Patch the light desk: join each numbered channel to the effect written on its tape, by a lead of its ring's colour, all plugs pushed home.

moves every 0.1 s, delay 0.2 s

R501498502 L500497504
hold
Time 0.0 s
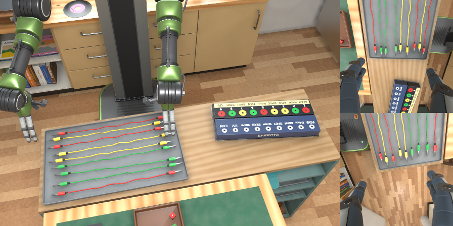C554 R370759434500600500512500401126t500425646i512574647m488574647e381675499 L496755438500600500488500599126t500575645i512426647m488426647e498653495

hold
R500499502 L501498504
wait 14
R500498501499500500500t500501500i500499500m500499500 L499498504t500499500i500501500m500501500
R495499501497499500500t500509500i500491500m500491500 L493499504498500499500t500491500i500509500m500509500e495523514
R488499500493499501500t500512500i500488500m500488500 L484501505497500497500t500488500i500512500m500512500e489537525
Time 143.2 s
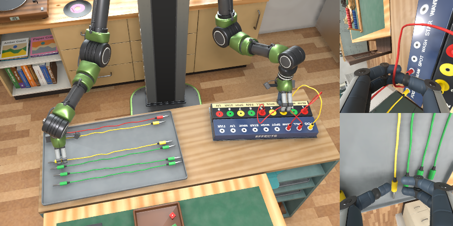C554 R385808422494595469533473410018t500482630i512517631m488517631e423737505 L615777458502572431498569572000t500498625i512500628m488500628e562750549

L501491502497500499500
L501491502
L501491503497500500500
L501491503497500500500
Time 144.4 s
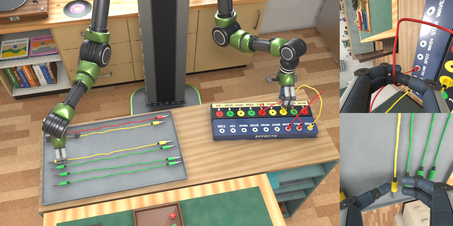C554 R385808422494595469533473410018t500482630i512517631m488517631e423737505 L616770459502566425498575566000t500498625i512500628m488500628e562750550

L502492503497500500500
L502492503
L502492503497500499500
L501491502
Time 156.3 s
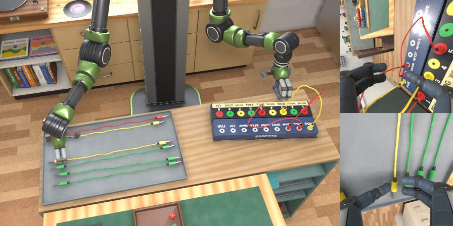C554 R385808422494595469533473410018t500482630i512517631m488517631e423737504 L613773468507567426494574567033t500525628i512475630m488474630e556752558

L494525478509496500500t500503502i500499501m500499501
L496522481508497501500t500507504m500497502
L498518485507498501500
L500515488506499501500
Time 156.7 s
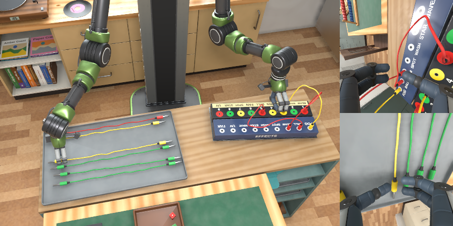C554 R385808422494595469533473410018t500482630i512517631m488517631e423737505 L611782461510575434490567574026t500521627i512479629m488478629e559751552

L501513490505500501500
L502513491505500501500
L502512491504500501500
L502512491504500501500
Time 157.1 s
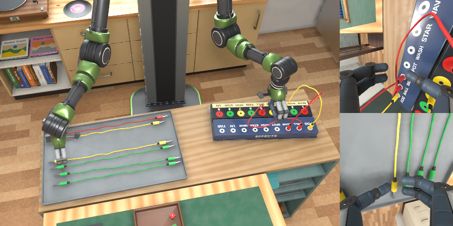C554 R385808422494595469533473410018t500482630i512517631m488517631e423737505 L611787456511579440488561578031t500525629i512477630m488476630e561750547

L501510493503500501500
L501508495503500501500
hold
hold
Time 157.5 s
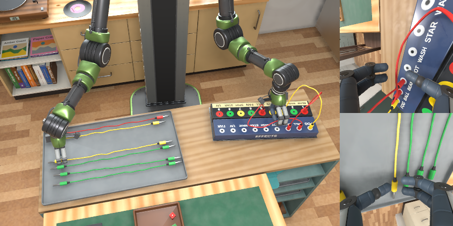C554 R385808422494595469533473410018t500482630i512517631m488517631e423737505 L611791453510582443488557581031t500525629i512477630m488476630e563749543

L500500500
hold
hold
Lt500495500i500505500m500505500
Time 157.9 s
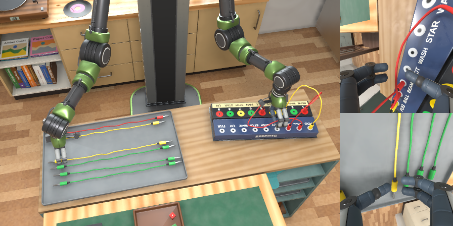C554 R385808422494595469533473410018t500482630i512517631m488517631e423737505 L611793453509583445488556582031t500525629i512477630m488476630e564748542

hold
Lt500495500
Lt500495500i500505500m500505500
Lt500495500i500505500m500505500
Lt500495500
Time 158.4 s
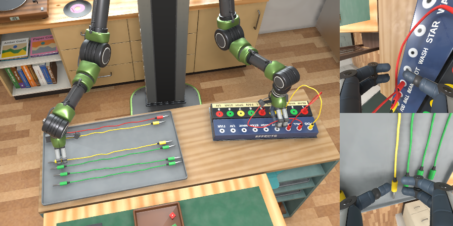C554 R385808422494595469533473410018t500482630i512517631m488517631e423737505 L611793452509583445488556582022t500520629i512481630m488481630e564748542

Lt500495500i500505500m500505500
Lt500495500i500505500m500505500
Lt500495500i500505500m500505500
Lt500495500i500505500m500505500
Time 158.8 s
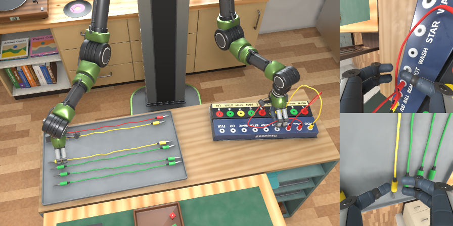C554 R385808422494595469533473410018t500482630i512517631m488517631e423737505 L611793452509583445488556582011t500514629i512486630m488486630e564748542

Lt500495500i500505500m500505500
Lt500495500i500505500m500505500
Lt500496500i500505500m500505500
Lt500495497i500504498m500504498
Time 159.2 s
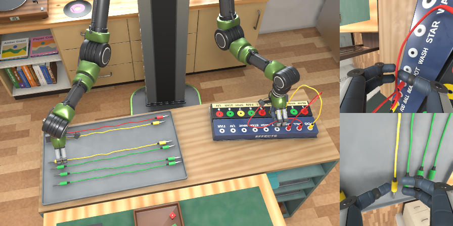C554 R385808422494595469533473410018t500482630i512517631m488517631e423737505 L611793452509583445488556582000t500508629i512492630m488492630e564748542

Lt500488491i500509494m500509494
Lt500482484i500515490m500515490
Lt500482485i500515490m500515490
hold
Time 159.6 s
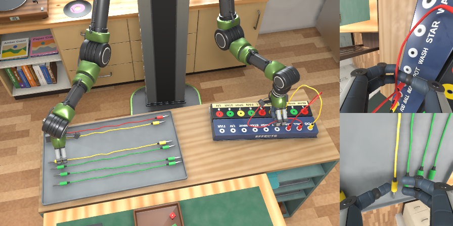C554 R385808422494595469533473410018t500482630i512517631m488517631e423737505 L611793452509583445488556582000t500503627i512497629m488497629e564748542

Lt500487489m500512492
Lt500487490
L501498501i500512493
L501496502499501500500
L501492503498502500500i500512492m500512492
L501489505497502500500t500487489i500513492
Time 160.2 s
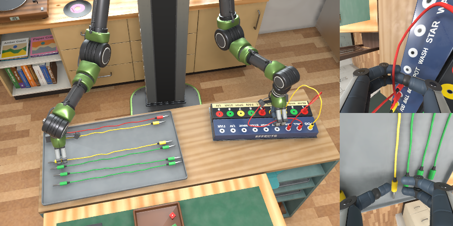C554 R385808422494595469533473410018t500482630i512517631m488517631e423737505 L612792453509583445488556582000t500499624i512499627m488499627e564748542

L502485506496503500500m500513492
L503484506496503499500
L503484506496503499500
L502487505496503499500t500486489
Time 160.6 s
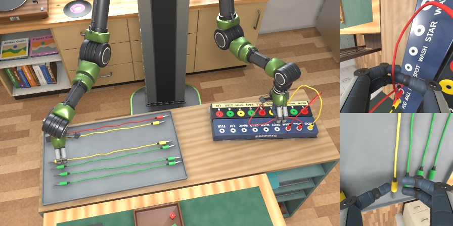C554 R385808422494595469533473410018t500482630i512517631m488517631e423737505 L612789454508581442490558581000t500499624i512500628m488500628e564749543

L501491504
hold
hold
Li500513491
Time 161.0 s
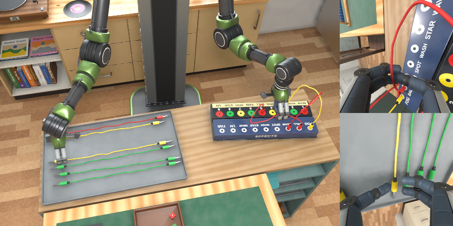C554 R385808422494595469533473410018t500482630i512517631m488517631e423737505 L613785455507579439492561579000t500498625i512500628m488500628e563749545

L500499501
hold
hold
hold
Lm500513491
hold
hold
hold
hold
Lm500513492
hold
hold
Lt500486488
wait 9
L500496503499501500500
L500492504497501500500
L501486507495502500500
L502481509493503500500
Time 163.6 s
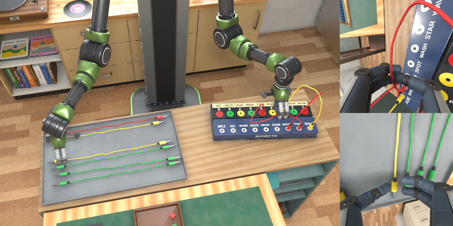C554 R385808422494595469533473410018t500482630i512517631m488517631e423737505 L613785455507579439493562578000t500498625i512501628m488501628e563749545

L502477511492504500500
L501476512491505500500
L502475513491504499500
L503475514491503499500
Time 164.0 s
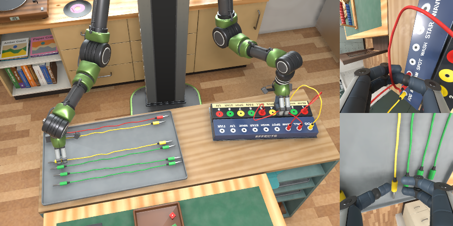C554 R385808422494595469533473410018t500482630i512517631m488517631e423737505 L613780457505575434495566575000t500498625i512501628m488501628e562750548

L504476517491502499500
L504477518490501500500
L505477519490500500500
L505478520491500500500
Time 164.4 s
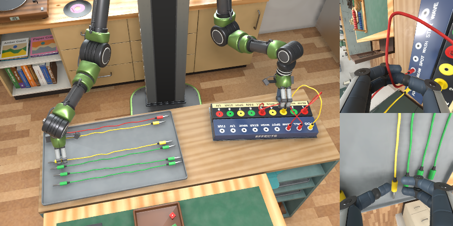C554 R385808422494595469533473410018t500482630i512517631m488517631e423737505 L614773461503568427498573568000t500498625i512501628m488501628e560751552

L505479519492500499500
L505482519493500500500
L505484518494500500500
L506486518495500500500
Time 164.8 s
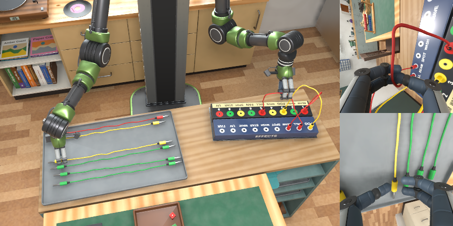C554 R385808422494595469533473410018t500482630i512517631m488517631e423737505 L615766466503561421498579561000t500498625i512501628m488501628e558751556

L506487518495500500500
L506488517
L505489515496500500500
L504491512
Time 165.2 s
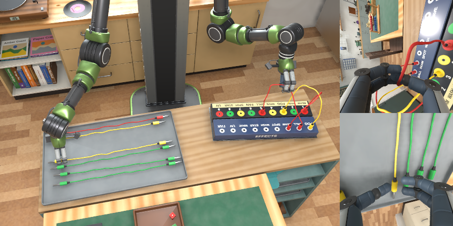C554 R385808422494595469533473410018t500482630i512517631m488517631e423737505 L617761471503556417498583556000t500498625i512501628m488501628e556752559

L502494508
hold
hold
hold
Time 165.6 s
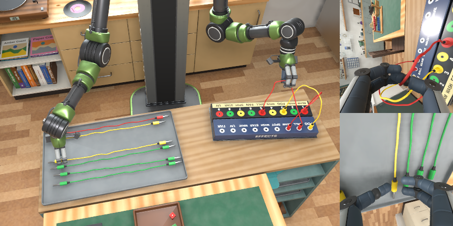C554 R385808422494595469533473410018t500482630i512517631m488517631e423737505 L618758475503553415498585553000t500498625i512501628m488501628e556752560

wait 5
L500497503
L500495503
hold
hold
L499497502t500485488
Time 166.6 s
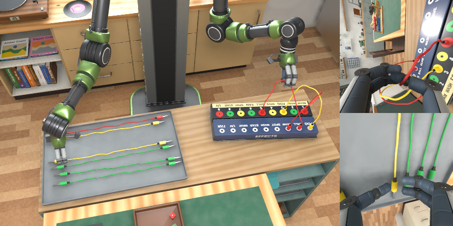C554 R385808422494595469533473410018t500482630i512517631m488517631e423737505 L618758475503553415498585553000t500498625i512501628m488501628e556752560

hold
Li500513491m500513491
hold
Lt500485487
hold
Li500513491
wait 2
L499496503
L499494504m500513491
hold
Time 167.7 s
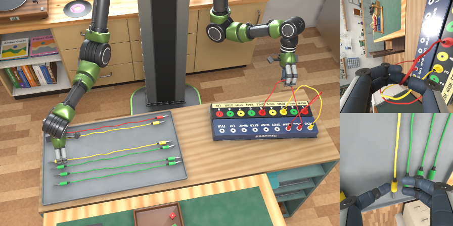C554 R385808422494595469533473410018t500482630i512517631m488517631e423737505 L618757475502553415498585553000t500498625i512502628m488502628e556752560

L500494503
hold
hold
hold
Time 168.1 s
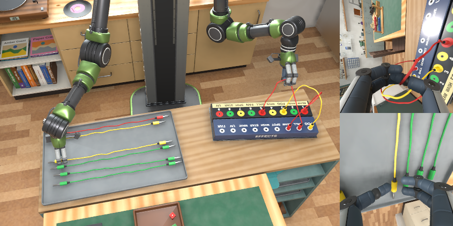C554 R386808422494595469533473410018t500482630i512517631m488517631e423737505 L618757475502553415498585553000t500497625i512502628m488502628e556752560

hold
L500495501499500499500
L501493499498500498500
L502492497498500497500
L503491496498500497500
hold
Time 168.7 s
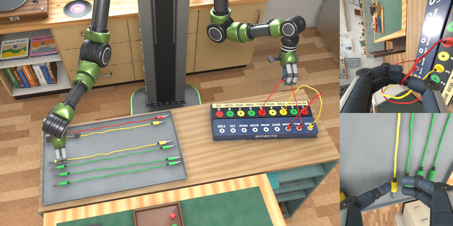C554 R386808422494595469533473410018t500482630i512517631m488517631e423737505 L619756475502552415499585552000t500497625i512503628m488503628e556752560

hold
hold
hold
L500495501
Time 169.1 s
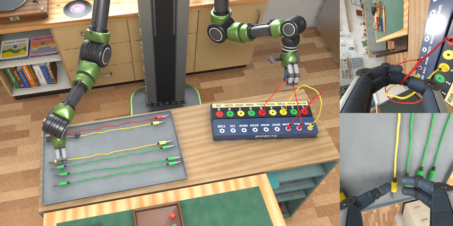C554 R386808422494595469533473410018t500482630i512517631m488517631e423737505 L620755473503551414500586551000t500497625i512503628m488503628e557752559

L501495500
L501494499
L501494500
hold
L500495501
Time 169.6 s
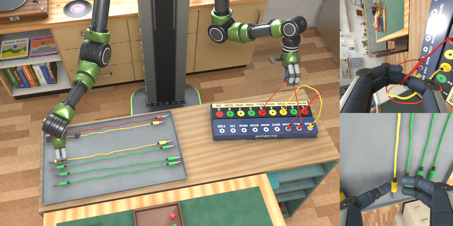C554 R386808422494595469533473410018t500482630i512517631m488517631e423737505 L620754473503550414501586551000t500497625i512503627m488503628e558752559

L500496502
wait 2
L500495502
L501495501
L501494500
L501494500
